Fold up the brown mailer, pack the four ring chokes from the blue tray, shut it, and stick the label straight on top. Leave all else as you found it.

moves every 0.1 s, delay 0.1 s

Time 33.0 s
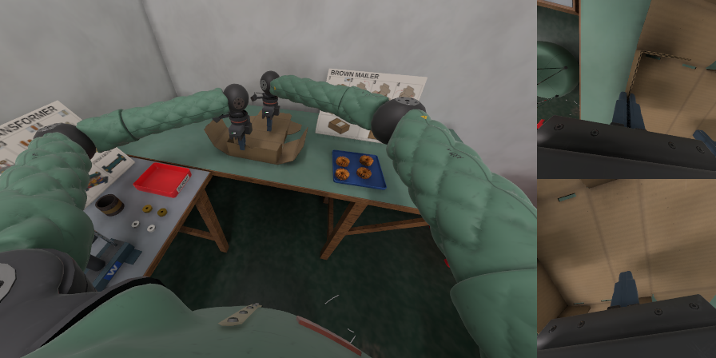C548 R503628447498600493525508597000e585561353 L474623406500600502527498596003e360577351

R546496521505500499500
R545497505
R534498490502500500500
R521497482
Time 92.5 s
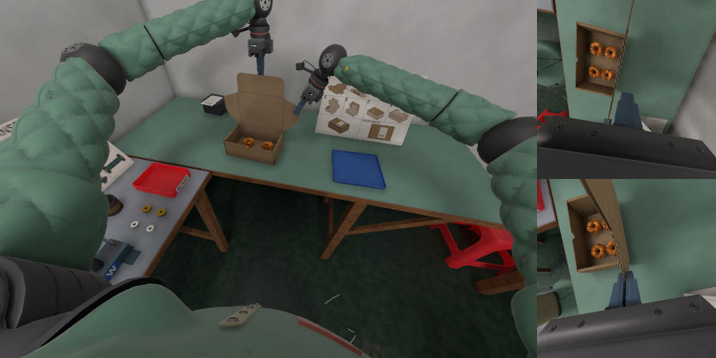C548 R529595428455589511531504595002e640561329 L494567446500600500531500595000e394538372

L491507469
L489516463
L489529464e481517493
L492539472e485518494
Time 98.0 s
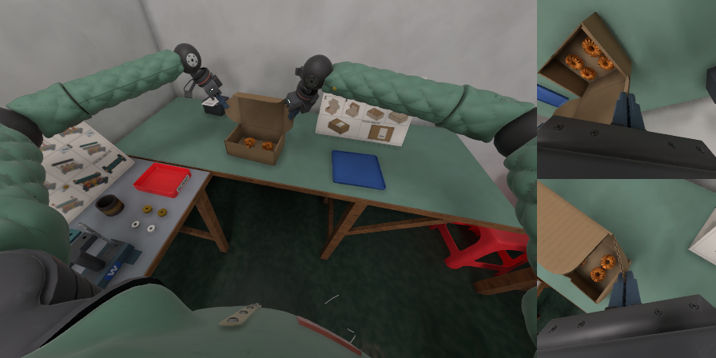C548 R524595419479588543589499546002e643554328 L456595441542588523455499589002e345560340

R491499494502518500500 L506499490502482499500
R490499495502518500500 L506498490502482499500
R490500496502518500500 L506499491502482499500
R490500496503518500500e479500514 L507499491502482498500
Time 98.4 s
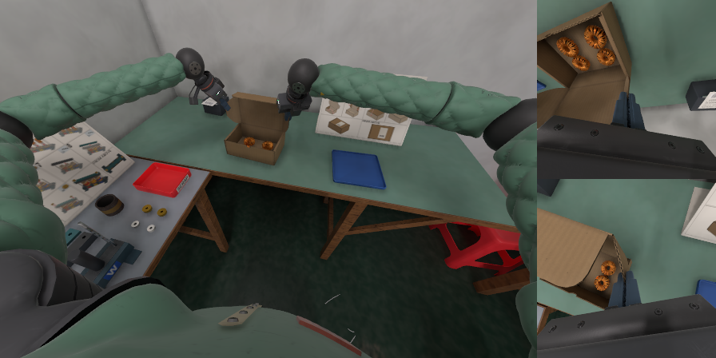C548 R521595418490587549597498523002e638552332 L458595438537586534435498576002e342559337

R491500496503518500500e478500514 L507499492502482498500
R491500496503518501500e477502514 L507499492502482498500
R490500496503518501500e476503514 L507499492502482498500
R490500496503518501500 L507499492502482498500
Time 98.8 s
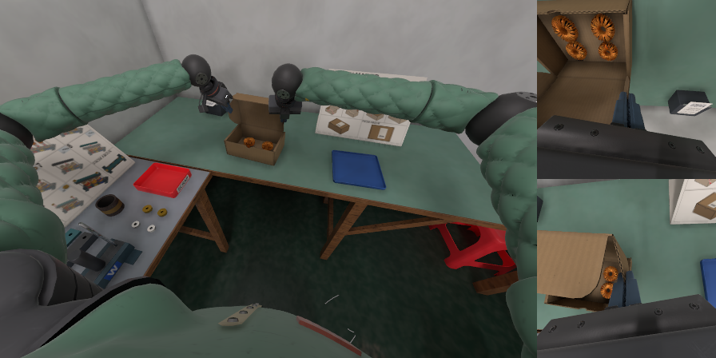C548 R517596416504585553600498495002e630551336 L460596435528584546417498556002e342559337

R490501496504519501500 L507500492502481497500
R492503496505518500500 L506502492504483497500
R493505494509512499500 L503504490508489496500
R494507491513507498500 L500507489512494495500
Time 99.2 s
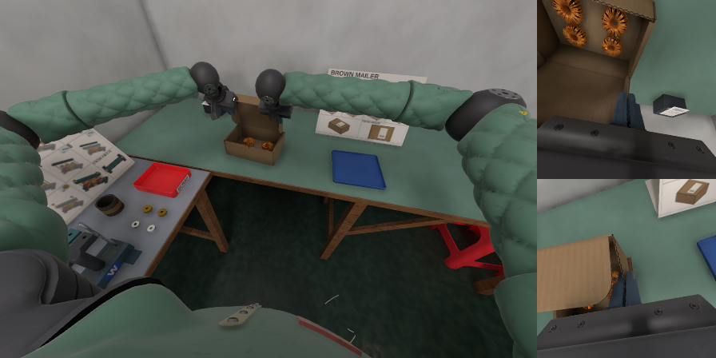C548 R513597415520580556594500467002e622551341 L463597432518580557405500530002e344561338

R495510489515503496500 L498509488515497495500
R496512488516501495500 L497511488516499495500e487511483
R497514487518500495500e489499505 L497512488517500495500
R497514488517500495500e486484506 L498511489516500495500
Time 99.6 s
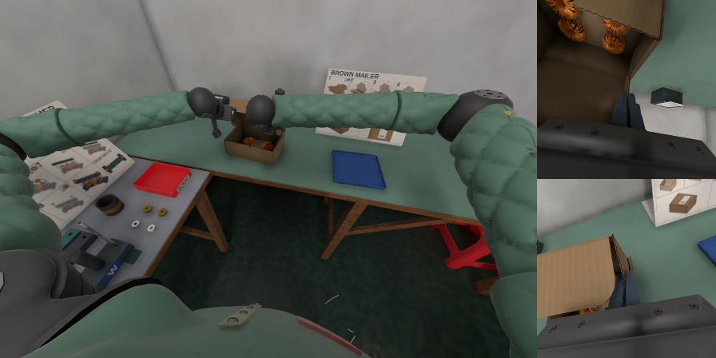C548 R511601411527563572593501464002e618552343 L462601428523563575404503527002e338564331

R498511491513501496500e483481507 L499509491513500496500
R499508494509501497500e485487506 L499506493508500498500
R500504496505500499500e492495503 L500502496504500499500
Re497501501 L501500497501500500500
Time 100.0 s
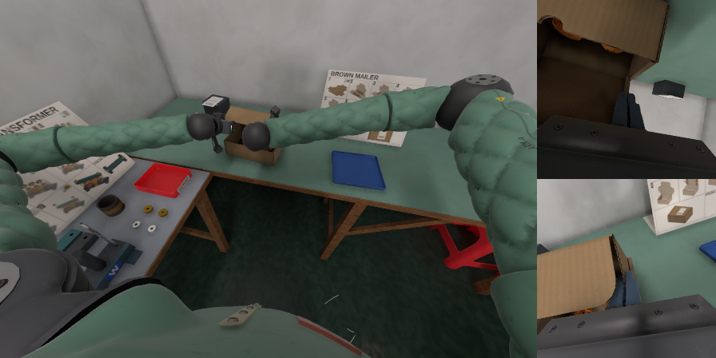C548 R510606409531548582593502464002e613546345 L461607425526547584404503527002e334570325

hold
hold
R501500498
L501498499
